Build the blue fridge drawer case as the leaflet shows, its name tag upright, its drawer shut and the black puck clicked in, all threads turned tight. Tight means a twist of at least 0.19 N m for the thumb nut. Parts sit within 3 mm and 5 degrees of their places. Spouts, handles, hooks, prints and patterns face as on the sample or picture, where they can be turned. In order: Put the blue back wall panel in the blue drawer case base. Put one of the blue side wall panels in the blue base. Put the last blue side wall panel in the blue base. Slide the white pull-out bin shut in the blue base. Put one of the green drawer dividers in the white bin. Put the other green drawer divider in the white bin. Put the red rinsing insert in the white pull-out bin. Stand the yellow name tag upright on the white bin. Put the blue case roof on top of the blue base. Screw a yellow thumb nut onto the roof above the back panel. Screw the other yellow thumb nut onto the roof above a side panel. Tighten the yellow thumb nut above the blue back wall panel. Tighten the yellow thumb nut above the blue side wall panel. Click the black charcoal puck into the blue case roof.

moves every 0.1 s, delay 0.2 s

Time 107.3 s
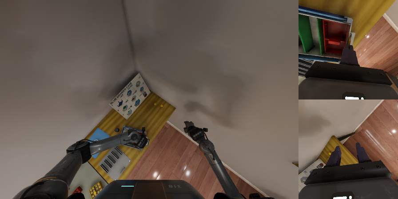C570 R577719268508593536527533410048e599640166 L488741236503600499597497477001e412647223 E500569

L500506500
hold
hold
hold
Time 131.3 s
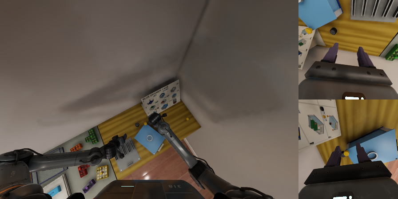C568 R509715285497599513552513416047e563650209 L443713253505593537407518468060e368610224 E500569

R559499513514526511500
R560499512508526511500
R561499511503525511500
R561500510500525510500
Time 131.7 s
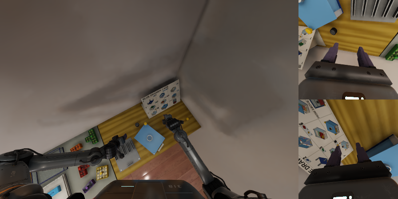C568 R536715291492592538512538408047e577647191 L443713253505593537407518468060e368610224 E500569

R562500509498525510500e467504502
R563501508494525509500e466506517
R562503506490525508500
R561507505485526506500
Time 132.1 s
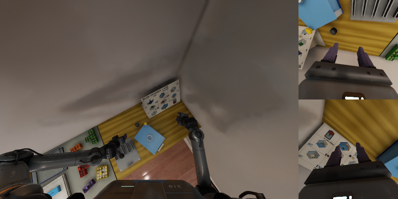C568 R560714295492591540475537411047e565647185 L443713253505593537407518468060e368610224 E500569

R558516503481526503500
R547532502479527501500
R535547500480527499500
R520553499485523498500
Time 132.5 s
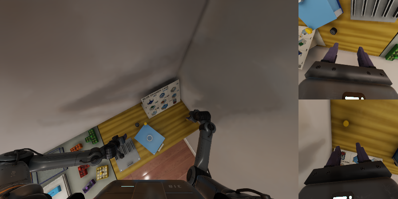C568 R588721298496598519435512425047e559650203 L443713253505593537407518468060e368611224 E500569

R509553498492518498500
R502543498497511499500
R501529499499505499500
R501514500
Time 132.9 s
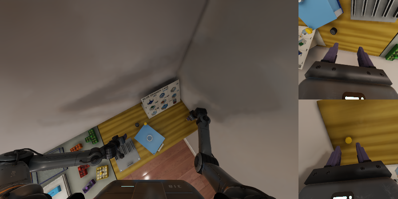C568 R596743297500600500415500448047e571648219 L443713253505593537407518468060e368611224 E500569

hold
hold
hold
R500508500
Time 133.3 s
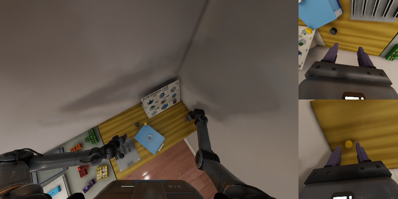C568 R596749297500600500413500450047e572647223 L443713253505593537407518468060e368611224 E500569

R500516499
R500517500
R500516500500500500460
R500511500500500500460
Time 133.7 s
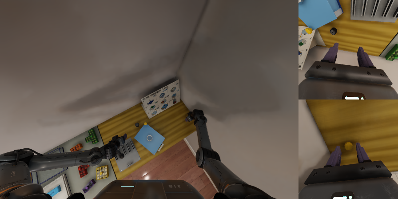C568 R596753297500600500413500450047e573647225 L443713253505593537407518468060e368610224 E500569

R500506500500500500460
hold
R500500500500500500467
hold
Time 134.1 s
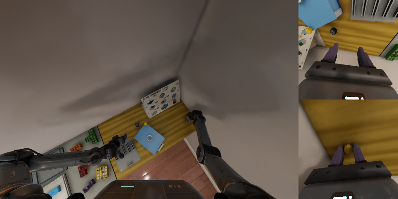C568 R596758297500600500413500450027e574645230 L443713253505593537407518468060e368611224 E500569

hold
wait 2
R500491500 L509500506499500500487
R500479500500499500500 L519500512
R501465500500495500500 L532500521499501497500
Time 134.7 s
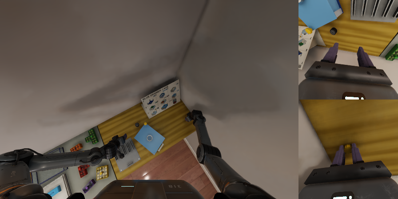C568 R596757297500600500413500450024e574645230 L444713253505593537407517468060e368610224 E500569

R500453500501489500500 L543500526499503495500
R496446499506478500500 L549500530497503496500e528524519
R493445497510469500500e485506462 L549500530494503498500e537530518
R487456491511468499500 L543501527491502501500e545538505
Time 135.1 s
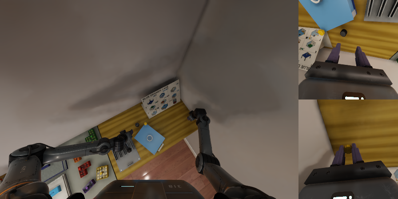C568 R595740297500600502420502440024e572648219 L459713263510593535407521471047e374617229 E500569

R481469486512471498500 L536503521488502503500e555544494
R477477482514472497500 L532505517487502505500e564539498
R471485478516469495500 L530513518485501507500
R463492473516466493500e519484437 L530519518483501508500
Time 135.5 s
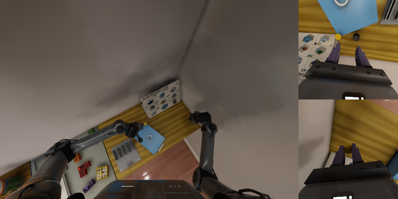C568 R589722292498598520456517412024e566650201 L478714275509597521406515470047e394633232 E500569

R457496467513464490500e528478439 L522521511487501506500
R453499463510462487500e535474449 L510521504494501503500
R451501460506462486500e537474463 L501515501
R453501460503462485500e536477477
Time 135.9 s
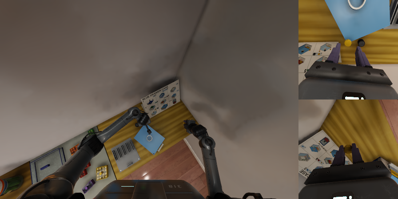C568 R573718280496592538509539408024e573643176 L489722281501600501405501470047e423641240 E500569

R455500461502462484500e533481490
R455501460501463484500e528487499
R455501458496462484500e521496509
R456501458491462484500e514505519
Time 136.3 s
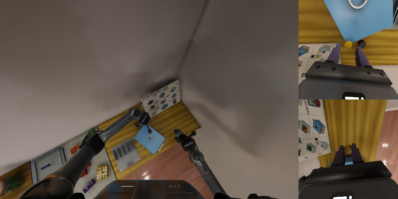C568 R552718262494592540566534432024e589633165 L489725281500600500405500470047e425641241 E500569

R457501459487462486500e507511527
R457502459483462489500e502515534
R457502458482462491500e497516535
R458502459484462493500e493515534
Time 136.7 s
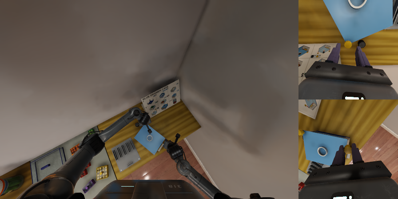C568 R533718243496597523597509479024e596634172 L489725281500600500405500470047e425641241 E500569

R458505460489467496500
R462510466494474498500
R472515476497485500500
R484517487498494501500
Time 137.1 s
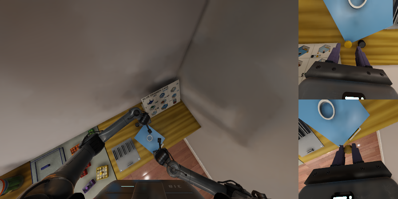C568 R515721225500600502595499531024e595640188 L489725281500600500405500470047e425641241 E500569

R493512494
R498504499500500500500
L500500500
R500500501
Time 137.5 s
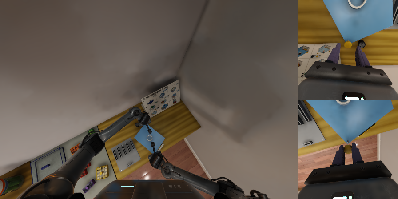C568 R509726219500600500592500540024e589643191 L489725281500600500405500470047e425641241 E500569

hold
R499500500e503500506
Re507500514
Re508499516
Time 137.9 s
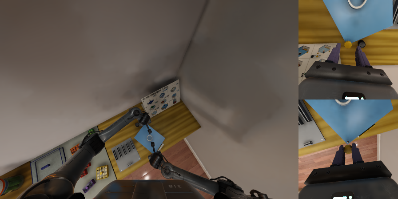C568 R509726220500600500592500540024e589643191 L489725281500600500405500470047e424641241 E500569

Re506499515
Re504500515
Re503500517
Re501500517
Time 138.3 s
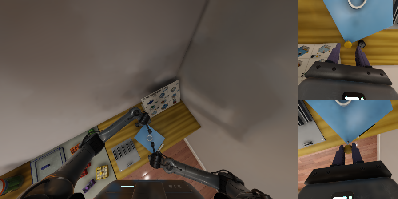C568 R509726220500600501592500540024e592643199 L489725281500600500405500470047e424641241 E500569

Re499501518
Re498501520
Re496501522
Re495500524
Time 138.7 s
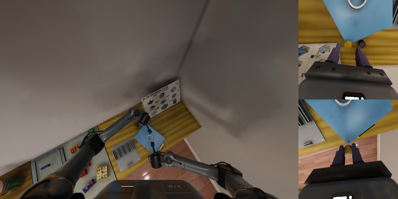C568 R509726220500600501592500540024e593643207 L489725281500600500405500470047e424641241 E500569

Re494499526
Re492499528
Re490498531
Re489496534
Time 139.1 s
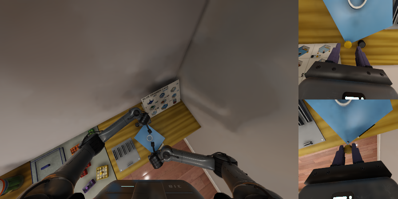C568 R509726220500600501592500540024e591643219 L489725281500600500405500470047e424641241 E500569

Re487493537
Re486492534
hold
hold
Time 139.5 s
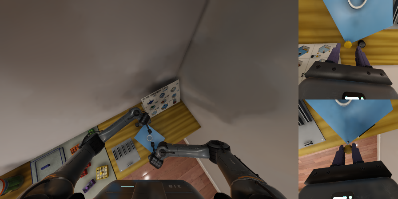C568 R509726220500600501592500540024e586641234 L489725281500600500405500470047e424641241 E500569

R500500499
R500500500
hold
R499503501
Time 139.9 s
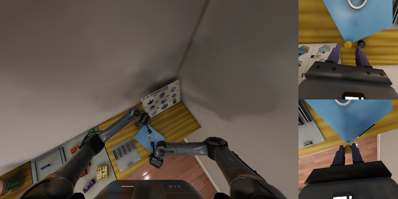C568 R509726220500600500592500540024e584640238 L489725281500600500405500470047e424641241 E500569

R498510502
R497513503
R499511502
R500509501
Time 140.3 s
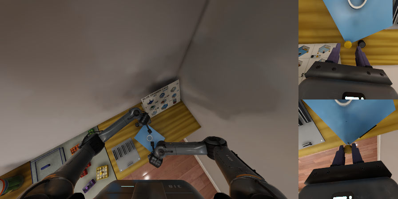C568 R508729220500600500592500540024e583640239 L489725281500600500405500470047e424641241 E500569

R500507500
R500505500
R500503500
hold
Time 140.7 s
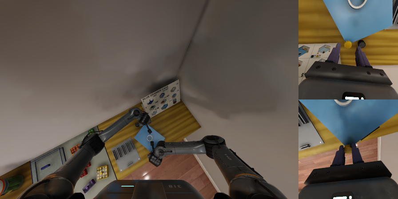C568 R508733221500600500592500540024e582640240 L489725281500600500405500470047e424641241 E500569

hold
hold
hold
hold
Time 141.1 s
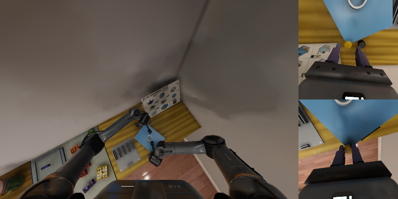C568 R508733221500600500592500540024e582640241 L489725281500600500405500470047e424641241 E500569

L500507500
L500515500
L500518500
L501516501500499500460
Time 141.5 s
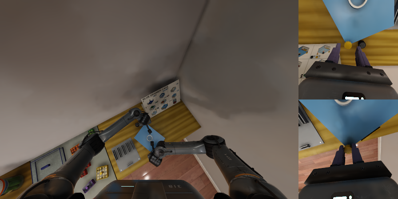C568 R508733221500600500592500540024e582640241 L489727281500600500405500470047e425641241 E500569

L500511500500500500460
L500506500500500500460
hold
L500500500500500500466
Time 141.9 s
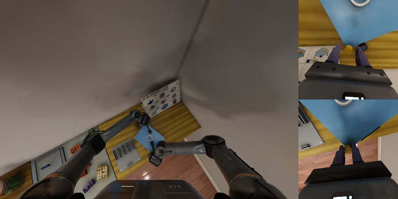C568 R508733221500600500592500540024e582640241 L489733281500600500405500470041e426641242 E500569

hold
hold
hold
hold
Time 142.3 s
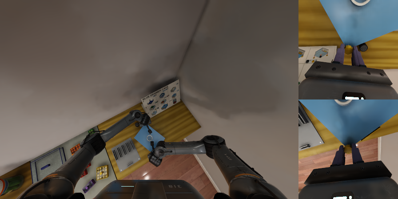C568 R508733221500600500592500540024e582640241 L489734281500600500405500470025e426641242 E500569

hold
hold
hold
hold
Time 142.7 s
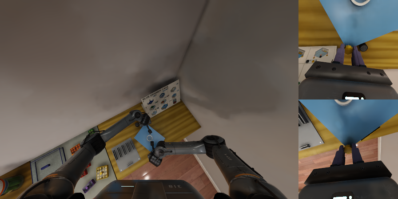C568 R508733221500600500592500540024e582639241 L489734281500600500405500470025e426641242 E500569

hold
R500502500500504500500 L500500500500504500500
R500501500500523500500 L500500500500523500500
R500501500500544500500 L500500500500544500500
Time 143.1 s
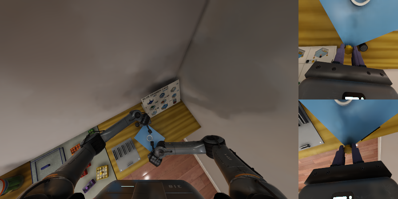C568 R508733221500600500592500540024e582640241 L489734281500600500405500470025e426641242 E500569

R500501500500553500500 L500500500500553500500e498485526
R499501500500555500500 L500500500500554500500
R499501500500555500500 L500499500500554500500
R499501500500556500500 L500499500500554500500
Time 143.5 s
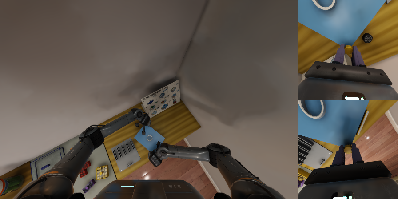C568 R508733221500600500597500476024e586642230 L489734281500600500406500535025e425636250 E500569

R499501500500556500500 L500499500500554500500
R499501500500555500500 L500499500500554500500e505483522
R499501500500555500500 L500499500500554500500
R499501501500556500500 L500499499500555500500
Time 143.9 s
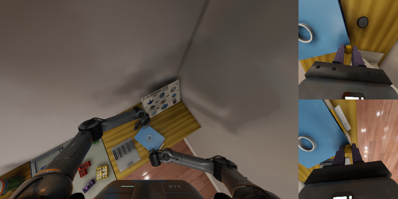C568 R508733221500600500546500411024e590644214 L489734281500600500463500593025e425630259 E500569

R498501501500555500500 L500499499500554500500
R498501501500555500500 L500499499500554500500
R498501501500556500500 L500499499500555500500e511482517
R499501501500556500500 L500499499500555500500
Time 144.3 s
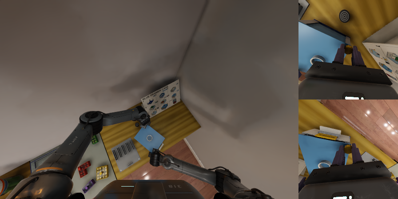C568 R508733220500600500466500406024e590644201 L489734281500600500544500590025e428623267 E500569

R499501502500555500500 L500499499500554500500
R499501502500555500500 L500499499499554500500
R499501502501556500500 L500499499499554500500
R499501502501556500500 L500499499500554500500e509489507
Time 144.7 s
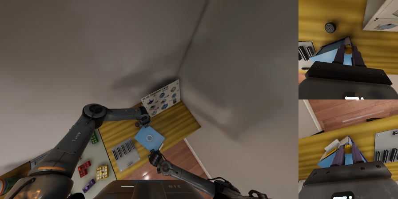C568 R508733220500600500407500463024e586644190 L489734281500600500596500527025e433615274 E500569

R499501502500555500500 L500499499500554500500e503496502
R499501502500555500500 L500499499500555500500e501500500
R499501502500555500500e470495474 L501499499500555500500e500500500
R499501502500555500500 L500499499499554500500e500501500
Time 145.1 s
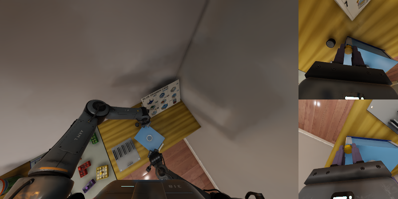C568 R508733220500600500406500535024e577643178 L489734281500600500590500456025e437611277 E500569

R500501502500555500500 L500499499499554500500e499501500
R500500502500556500500 L500499499500554500500e500500500
R500500502500556500500 L500499500500554500500e500500500
R500500501500555500515e458484482 L501499500499555500514e501499501
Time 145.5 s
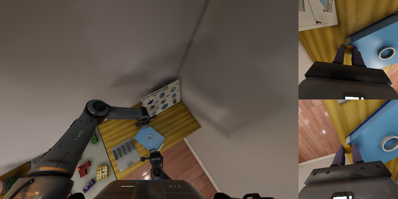C568 R508733220500600500472500596024e563640167 L489734281500600500517500401025e437611277 E500569

R500500501500555500500e475491491 L501499500500555500500
R500500501500552500500e487495497 L501499500500551500500
R500500500500532500500 L501499500499531500500
Re498499500
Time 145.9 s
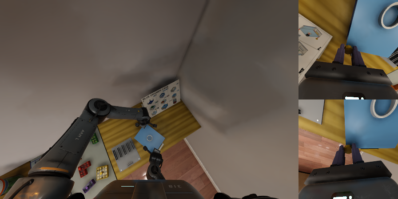C568 R508733221500600500553500585024e547635159 L489734281500600500438500421028e438609278 E500569

hold
hold
hold
hold
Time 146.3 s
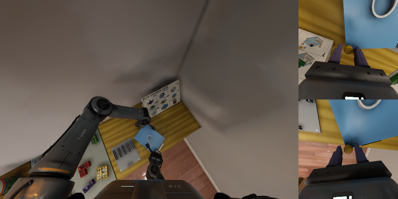C568 R508734221500600500568500573039e546634158 L489734281500600499425499434039e441606279 E500569

R500500501500477500500 L500500500500477500500
R500500501500454500500e538515515 L500500500500454500500
R501501500500446500500 L500500500500446500500
R500500499500446500500e542514523 L501500500500446500500
R499500500500446500500 L500500500500446501500
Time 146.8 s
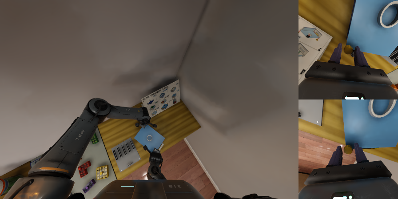C568 R508734221500600500539500592039e554637162 L489734281500600499452499412039e438610278 E500569

R501500500499446500500 L500500500500445501500
R501500500499446500500e533506527 L500501500501445500500
R499500500500446501500 L500501500501446500500
R500500500500446500500 L500500500500446500500
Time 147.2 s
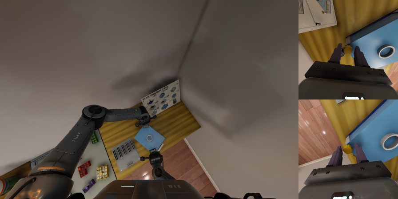C568 R508734221500600500457500590039e571642173 L489733281500600499534499406039e432617272 E500569

R500500500499447500500 L500500500500446500500
R499500500499447500500 L499500500500446500500
R499500499500446501500 L500500500500446500500
R500500500500446501500 L500500500500446501500
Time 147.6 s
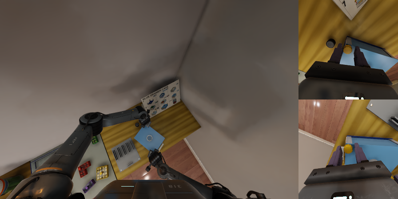C568 R508734221501600500404500528039e582644185 L489734281500600500593500462039e427625265 E500569

R500500500499447500500 L501500500500446500500
R499500501499447500500 L501500500500446500500
R499500500500446500500e507500528 L499501500500446501500
R501500500500446500500 L501500500500446500500
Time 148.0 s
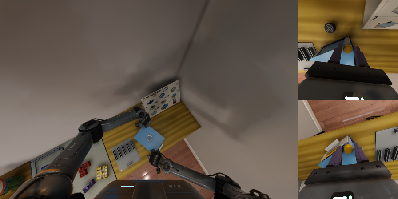C568 R508734221500600500415500448039e588644196 L489733281500600499590500543039e425632256 E500569

R501500500499447500500 L501500500501446500500
R499500499499446500500 L499500500501445501500
R499500500500446500500 L500500500500446500500
R500500501500446500500 L501500500500446500500
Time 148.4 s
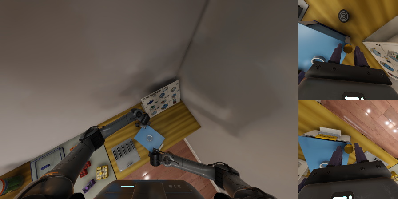C568 R508734221500600500482500402039e590644208 L489733281500600500528500596039e425638246 E500569

R500500500499447500500 L500500500500446500500
R500500499499447500500e490496537 L500500500500446500500
R499500500500446500500 L499500500500446501500
R500500501500446500500 L500500500501446501500
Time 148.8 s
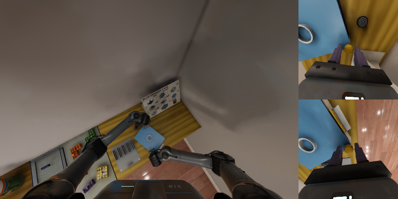C568 R508734221500600500553500415039e589643222 L489733281500600499456501590039e428644234 E500569

R500500500500447500461 L501500500501447500461
R500500500500447500500 L501500500501447500500
R500500501500450499500 L500500500500450500500
R500500500499469499500 L500500500500469500500
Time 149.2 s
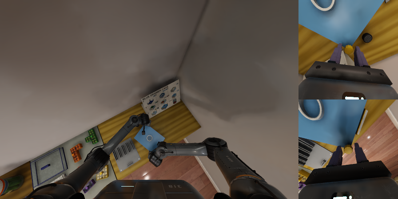C568 R508734221499600500600501492039e582640240 L489733281500600499402500518039e432648222 E500569

R500500499499490500500
hold
hold
L501500501501500500500
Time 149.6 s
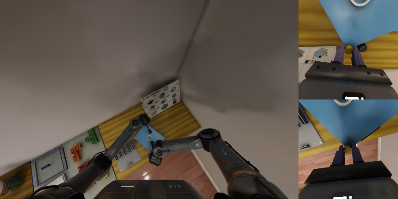C568 R508734221500600500592500540025e577637249 L489733281500600499405500469025e435649216 E500569

hold
hold
R500500499500524500500 L501500501501524500500
R500500499500547500500 L501500501501547500500
R500500499500554501500 L501500501501554500500e487494525
